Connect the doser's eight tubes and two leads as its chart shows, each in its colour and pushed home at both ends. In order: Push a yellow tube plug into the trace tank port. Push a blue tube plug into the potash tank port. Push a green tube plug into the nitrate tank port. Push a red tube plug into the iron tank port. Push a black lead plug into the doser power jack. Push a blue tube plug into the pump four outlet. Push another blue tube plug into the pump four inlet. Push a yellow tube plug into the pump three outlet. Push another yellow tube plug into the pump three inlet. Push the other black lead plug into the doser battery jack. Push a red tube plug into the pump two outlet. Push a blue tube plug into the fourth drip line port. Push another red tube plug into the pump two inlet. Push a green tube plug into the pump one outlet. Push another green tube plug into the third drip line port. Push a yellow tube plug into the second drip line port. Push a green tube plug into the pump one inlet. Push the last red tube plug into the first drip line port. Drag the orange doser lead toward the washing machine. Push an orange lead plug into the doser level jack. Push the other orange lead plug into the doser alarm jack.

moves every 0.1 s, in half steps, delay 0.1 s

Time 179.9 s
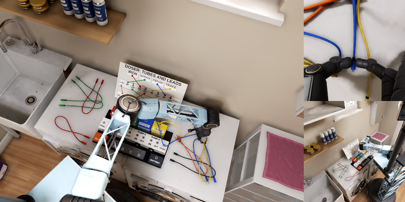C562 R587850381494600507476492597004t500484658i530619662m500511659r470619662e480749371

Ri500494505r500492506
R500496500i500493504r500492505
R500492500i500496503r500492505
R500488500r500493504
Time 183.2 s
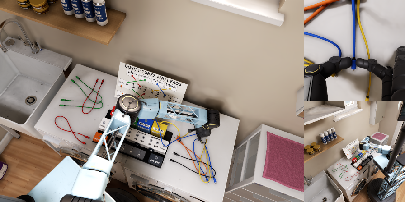C562 R587850380494600507476491597009t500482659i530608670m500514660r470596675e480749371

Ri500508494r500521486
R500496500t500500499r500516488
R497486498500500496500i500505496
R492480498502500492500r500505496
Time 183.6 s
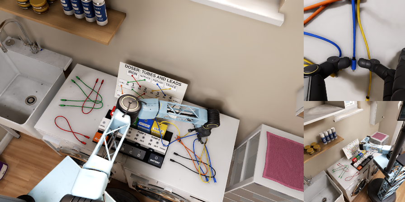C562 R587850380494600507476492597016t500479658i530615666m500518660r470619661e480749371

R487484495503502490500i500505496
R488494493503502490500i500505496
Ri500505495r500501499
Ri500505496
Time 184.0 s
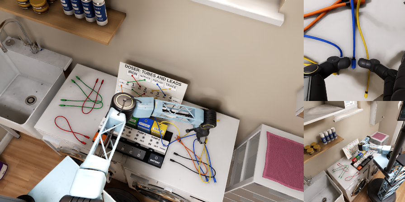C562 R585847380500600509477491597016t500479658i530620661m500518660r470624658e473748373

Ri500505496
hold
R500500500i500501499
R503504502500498504500i500501499
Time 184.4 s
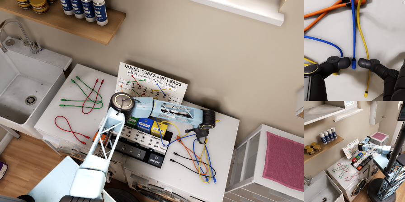C562 R585847379501600509476492597016t500479658i530624658m500518660r470624657e473748373

R506508501499494506500
R509510500499494506500i500502498
R506508501
R503508502
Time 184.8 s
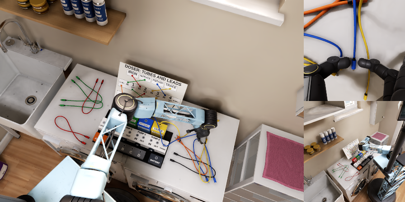C562 R586849380497600508474491596016t500479658i530623659m500518660r470624657e476748372

R503508502
R506508501i500503497
R506508501
R504508500
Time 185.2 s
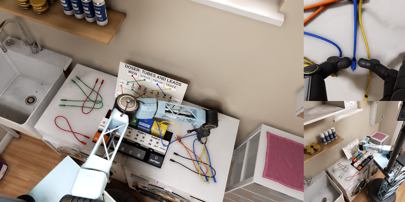C562 R587850380497600508474491596016t500479658i530623659m500518660r470624657e478749371

R503508502
R500500500
Rt500500501
hold
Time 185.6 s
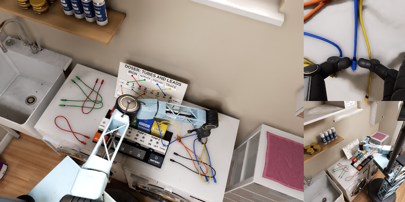C562 R588851380497600508474492596015t500480657i530622659m500518660r470624657e479749371

hold
hold
hold
R500498500
Rt500502501i500502498m500498500
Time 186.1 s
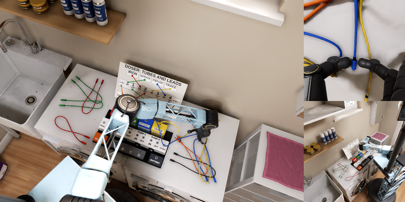C562 R588851380497600508474491596015t500480658i530622659m500518660r470624657e479749371

R500498500t500505500m500495500
Rm500495500
Rt500505500i500503497m500495500
Rt500504500m500494500
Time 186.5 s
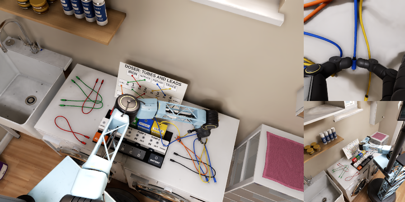C562 R588851380497600508474491596007t500484658i530621660m500514660r470624657e479749371

Rt500504500m500495500
Rt500502498i500503497m500494497r500499501
Rt500503497i500501499m500493496r500496504
Rt500505497i500499500m500491495r500495505
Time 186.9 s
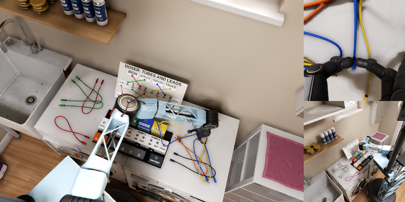C562 R587850380497600508474491596004t500485659i530620661m500512661r470624657e478748371

Rt500506497i500499500r500493506
Rm500490495r500496503
R500496500t500506496i500502498m500489494
R500492500t500507496i500503498r500497502
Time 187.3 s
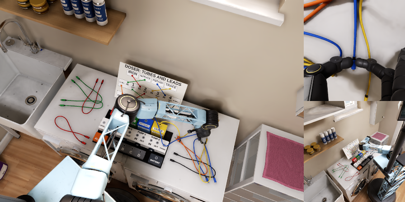C562 R587851380497600508474491596004t500485659i530614666m500512661r470617663e479749371

R500486500m500488493r500495504
R500482500t500508496i500503498m500487493r500494504
R500478500
R500478500t500509495m500486492r500497502
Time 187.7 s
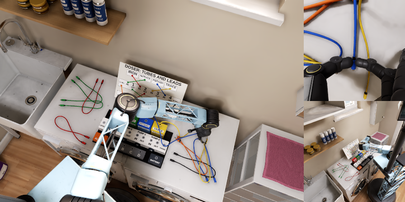C562 R587848380497600508474491596003t500485659i530616664m500512661r470612667e478747372

R500486500t500509494i500499501m500485491r500497502
hold
Rt500510494i500498501m500484490r500496502
hold
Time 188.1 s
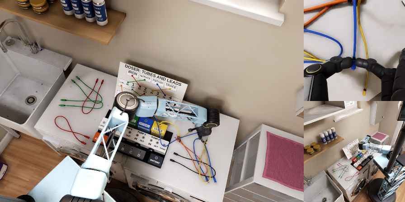C562 R587845380497600508474491596003t500485659i530614666m500512661r470608669e478745372

Rt500511493i500499500m500482489r500497502
R501498498e509474505
Rt500512493i500504497m500481488r500497502e520444509
Re525428509
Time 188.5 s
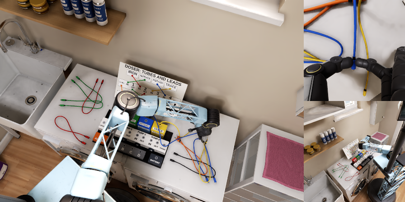C562 R588845380497600508474491596003t500485659i530608670m500512661r470605671e480740373

R501498498t500513492i500504497m500479487r500497502e527430506
Re526430503
Rt500514491i500503498m500478485r500497501e532434500
Re534434496
